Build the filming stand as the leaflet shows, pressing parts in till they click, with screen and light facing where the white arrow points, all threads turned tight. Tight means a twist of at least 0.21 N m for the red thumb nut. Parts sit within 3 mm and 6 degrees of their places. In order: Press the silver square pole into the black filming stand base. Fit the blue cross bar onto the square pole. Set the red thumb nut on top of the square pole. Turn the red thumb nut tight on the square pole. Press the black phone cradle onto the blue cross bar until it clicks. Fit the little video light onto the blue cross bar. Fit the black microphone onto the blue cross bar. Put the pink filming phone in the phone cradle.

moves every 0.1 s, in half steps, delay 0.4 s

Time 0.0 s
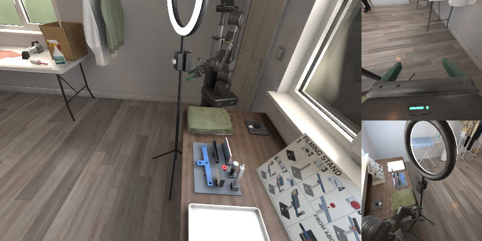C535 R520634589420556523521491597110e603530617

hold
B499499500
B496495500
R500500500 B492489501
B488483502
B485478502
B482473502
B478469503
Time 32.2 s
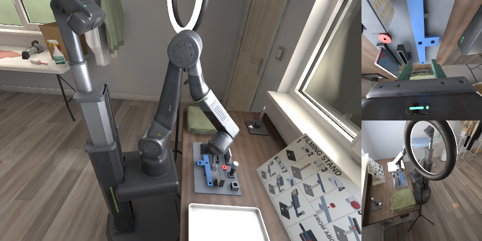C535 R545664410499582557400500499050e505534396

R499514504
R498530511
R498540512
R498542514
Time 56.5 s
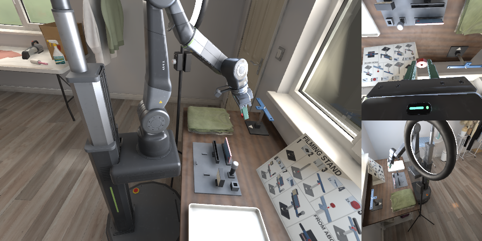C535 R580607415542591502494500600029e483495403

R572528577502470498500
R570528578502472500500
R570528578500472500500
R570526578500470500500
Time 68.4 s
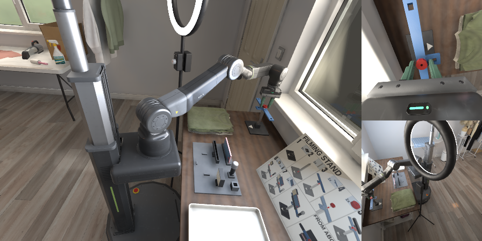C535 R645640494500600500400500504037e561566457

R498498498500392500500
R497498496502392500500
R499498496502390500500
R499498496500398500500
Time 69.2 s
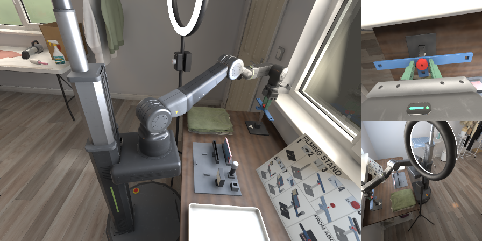C535 R645640494500600500504500400037e561566457

hold
hold
hold
R498498498500508498500
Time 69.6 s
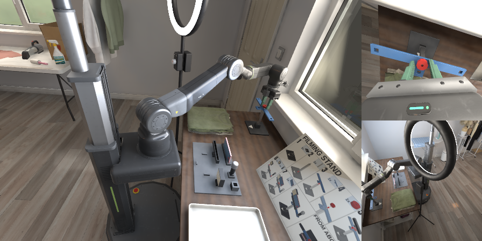C535 R645640494500600500532500405037e561566457

R498498498500546500500
R498498498502586500500
R498498498500606500500
R498498498500610500500
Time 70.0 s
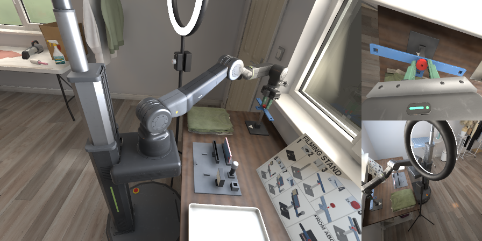C535 R645640494499600500532500405029e561566457

R498498498500610500500
R498498500500610500500
R498498500500608500500
R498498500500608500500
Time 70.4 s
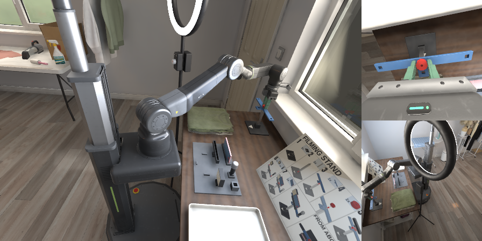C535 R645640494500600500479500402029e561566457

R498498500500610500500
R498498500500610500500
R498498500500610500500
R498498500502610500500
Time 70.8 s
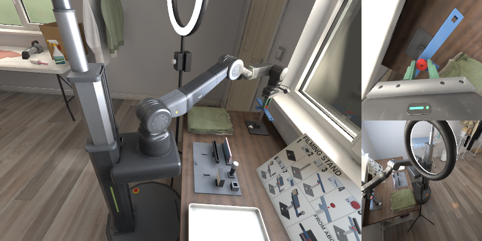C535 R645640494500600500414500449029e561566457

R498498500502610500500
R498498500500610500500
R498498500500610500500
R500498500500608500500
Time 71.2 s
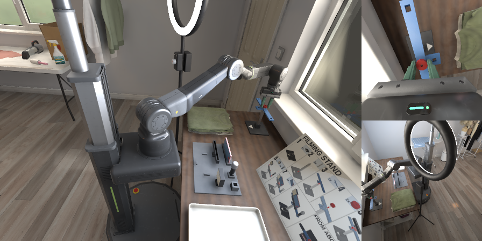C535 R645640494500600499404500528029e561566457

R500498500500608500500
R500498500500610498500
R500496500500610498500
R500496500502610498500
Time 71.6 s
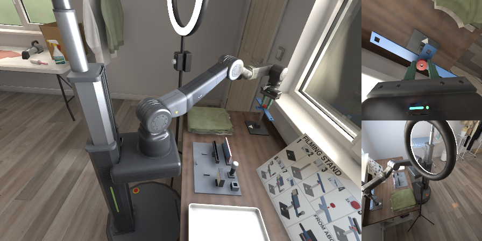C535 R645640494499600500456500590029e561566457

R498496498502610498500
R498496498500610500500
R500496498500610500500
R500496498500610500500
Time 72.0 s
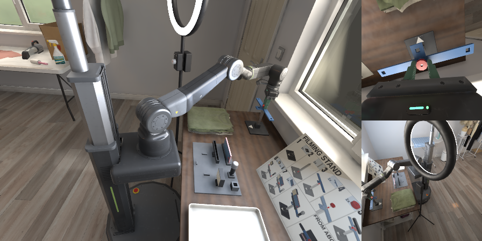C535 R645640494499600499535501594029e561567457

R498496498500608498500
R498496498500608498500
R498496498500610500500
R498496498502604500500
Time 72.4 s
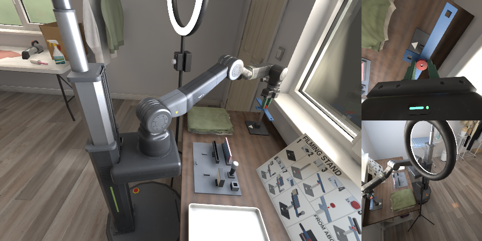C535 R645640494499600500593501538029e561566457

R498496498500564500500
R498496498500522500500
hold
hold
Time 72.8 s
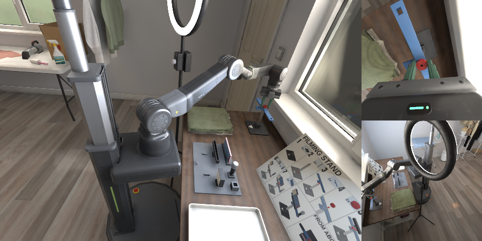C535 R645640494500600500591500458029e561566457

R498496498500500500510
R498496498500500500508
hold
hold
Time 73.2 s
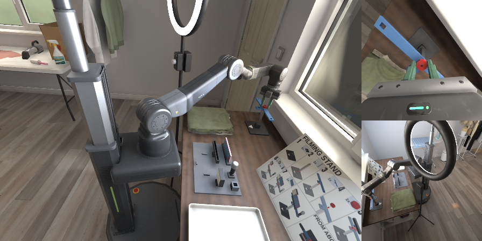C535 R645640494500600500575500434029e561566457

hold
hold
R499500496500492500500
R500498498502454500500
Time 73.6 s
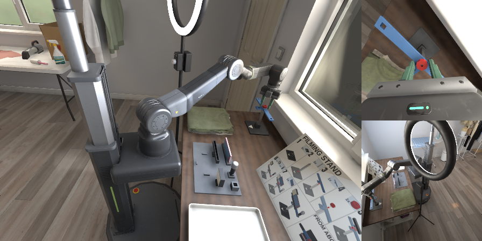C535 R645640494500600500575500434037e561566457

R498498498502414500500
R497498496500396500500
R497498496500392500500
R498498498500390500500
R498498498500390500500
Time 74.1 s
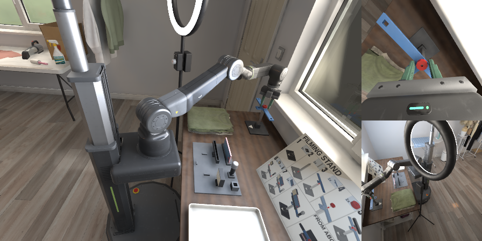C535 R645640494500600500584500446037e561566457

R498498498500390500500
R497498496502390500500
R497498496502390500500
R499498496500392500500
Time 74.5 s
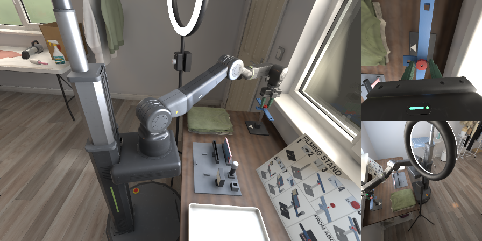C535 R645640494500600500597500522037e561566457

R500498498500392500500
R498498498500390500500
R498496498500390500500
R498496498500390500500
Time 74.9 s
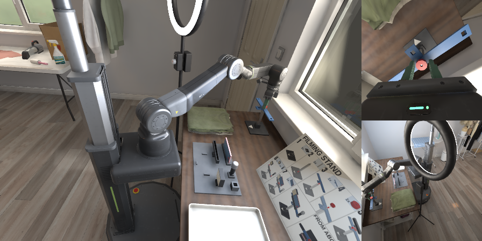C535 R645640494500600500550500587037e561565457

R497498496500390500500
R497498496500390500500
R498498498500392500500
R498498498502392500500
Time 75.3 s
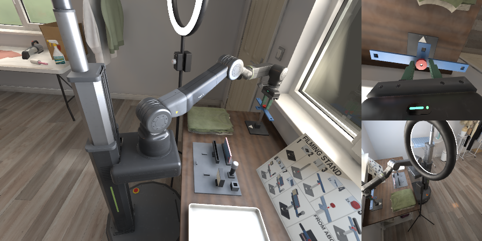C535 R645640494500600500470500595037e561566457

R498498498502390500500
R499498496500390498500
R499498496500390498500
R498498498500390500500
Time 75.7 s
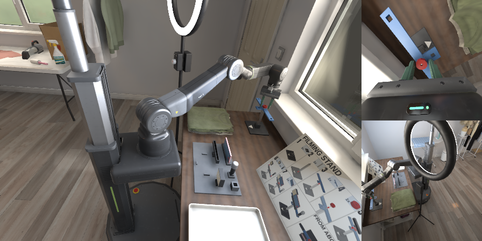C535 R645640494500600500410500543037e561566457

R498498498500392500500
R498498498500392500500
R497498496500390500500
R497498496500390500500
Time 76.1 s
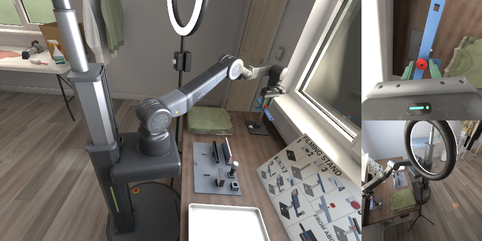C535 R645640494500600500407500463037e561566457

R500498498502390500500
R500496498502398500500
R497498496500436500500
hold
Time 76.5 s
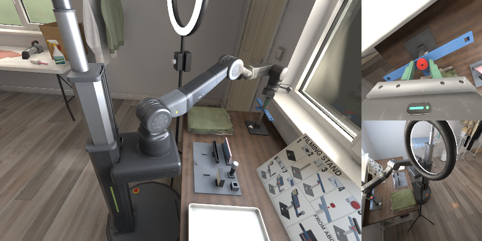C535 R645640494500600500464500407037e561566457

R498498498
R500498498500500500489
hold
hold
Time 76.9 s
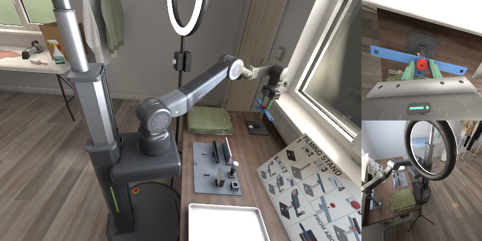C535 R645640494500600500531500405037e561566457

hold
hold
hold
hold
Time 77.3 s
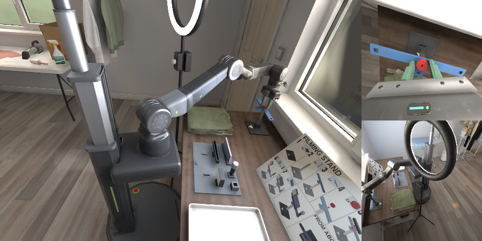C535 R645640494499600500532500405037e561567457

hold
R498498498502508500500
R498498498502546500500
R498498498500586500500
R498498498500606500500
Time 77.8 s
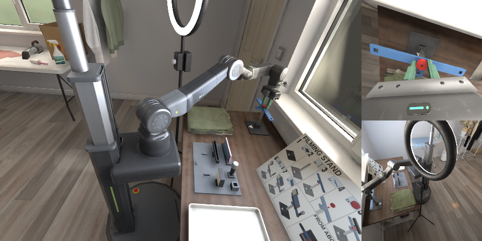C535 R645640494499600500532500405029e561566457

R498498498500610500500
R498498498500610500500
R496498501500610500500
R498498500500610500500
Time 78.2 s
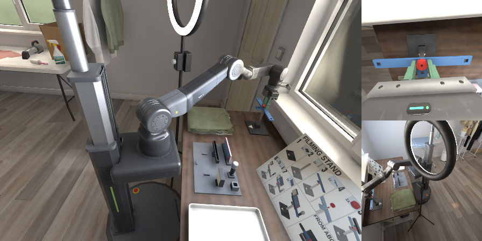C535 R645640494500600500489500401029e561566457

R498498500500608500500
R498498500500608500500
R498498500500610500500
R498496500500610500500
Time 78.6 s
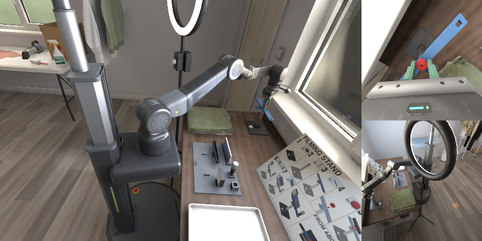C535 R645640494500600500419500441029e561566457

R498496500500610500500
R498496500502610500500
R498496500502610500500
R500496500502610500500
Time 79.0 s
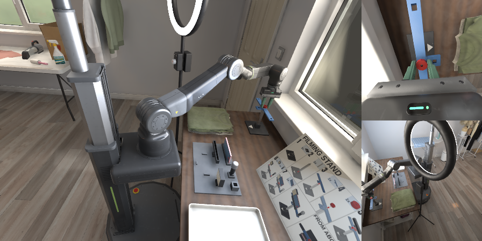C535 R645640493500600500402500518029e561566457

R500496500500608500500
R500496500500608500500
R500496500500610498500
R500496500500610498500
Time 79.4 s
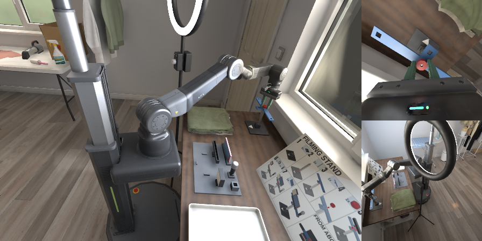C535 R645640494500600500447500585029e561566457

R500496500500610498500
R500496498502610498500
R500496498502610498500
R500496498500610500500
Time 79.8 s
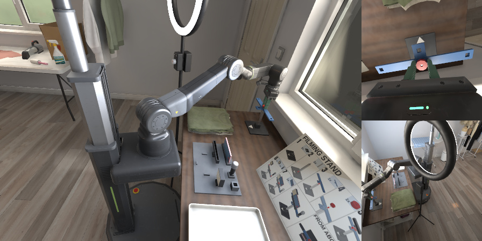C535 R645640494499600500526501597029e561566457

R500496498500610500500
R498496498500608500500
R498496498500608500500
R498496498500610500500
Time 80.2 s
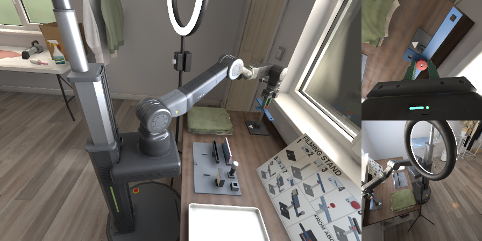C535 R645640494500600500588500547029e561566457

R498496498500602500500
R498496498500564500500
R498496498500524500500
hold
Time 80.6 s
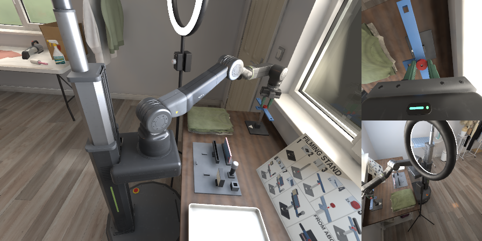C535 R645640494500600500595500468029e561566457

hold
R498496498500500500510
R498496498500500500508
hold
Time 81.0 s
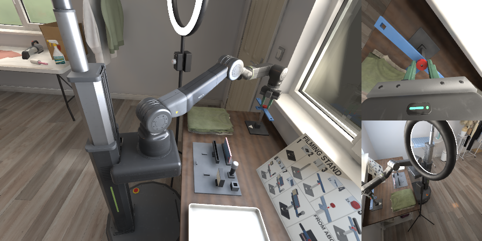C535 R645640494499600500575500434029e561566457

hold
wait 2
R497498496500492500500
R497498496502454500500
R499498496502414500500
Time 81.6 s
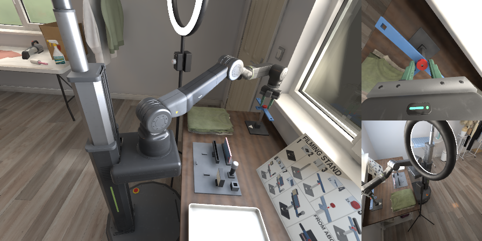C535 R645640494499600500575500434037e561566457

R499498496500394498500
R498500498500390498500
R496498499500390500500
R497498496500390500500
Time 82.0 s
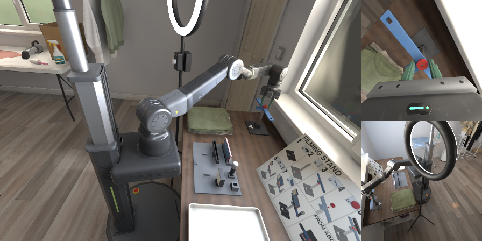C535 R645640494500600500588501453037e561566457

R499498496500390500500
R498498498500392500500
R498498498500392500500
R498498498500390500500
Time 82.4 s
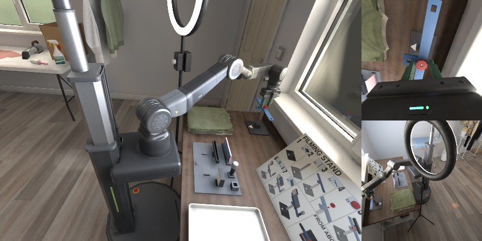C535 R645640494500600500595500533037e561566457

R497498496500390500500
R497498496500390500500
R500496498500392500500
R500496498500392500500
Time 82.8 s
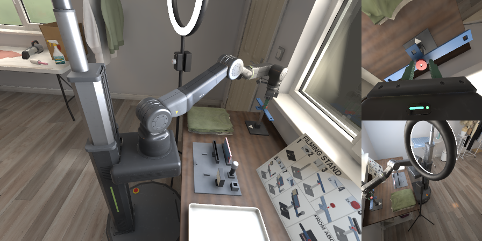C535 R645640494500600500541500591037e561566457

R497498496500390500500
R497498496500390500500
R498498498500390500500
R498500498500390500500
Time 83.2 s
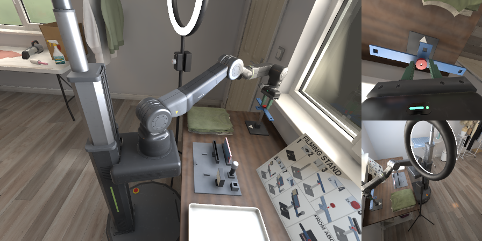C535 R645640494500600500461500592037e561566457

R498498498500392500500
R497498496500392500500
R498498498500390500500
R500498498502390500500
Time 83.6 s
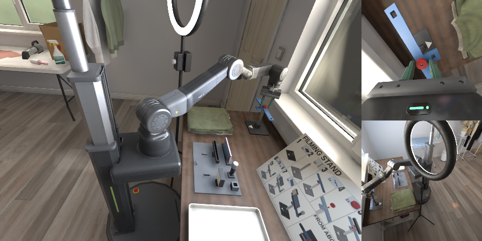C535 R645640494500600500406500533037e561566457

R500498498502390500500
R497496496500390498500
R497496496500390498500
R498498498500392500500
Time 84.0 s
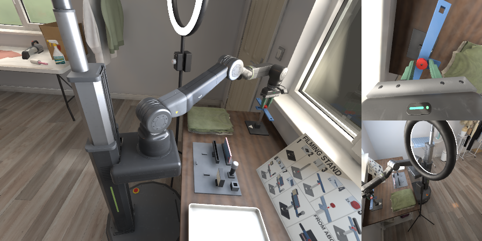C535 R645640494499600500411499454037e561566457

R500500498500392500500
R498498498500398500500
R497496496502436500500
R497498496502478500500
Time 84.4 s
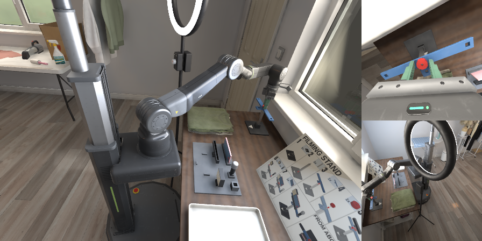C535 R645640494500600500474500404037e561566457

R497498496500496500500
R498498498500500500489
hold
hold
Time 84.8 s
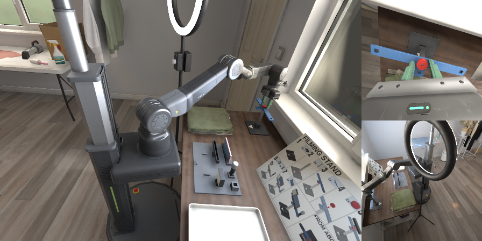C535 R645640494500600500532500405037e561566457

hold
hold
hold
R498498498500508500500
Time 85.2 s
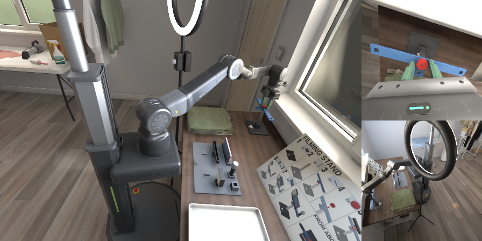C535 R645640494500600500532500405036e561566457

R498498498500546500500
R498498498500586500500
R498498498500606500500
R498498498500608500500
R498498498500608500500
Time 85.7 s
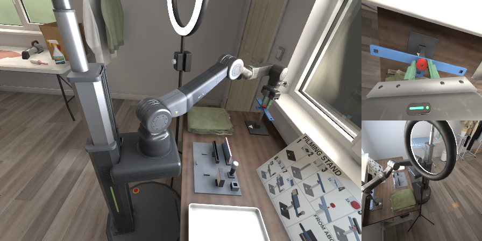C535 R645640494500600500526500403029e561566457

R498498498500610500500
R498498500500610500500
R498498500500610500500
R498496500500610500500
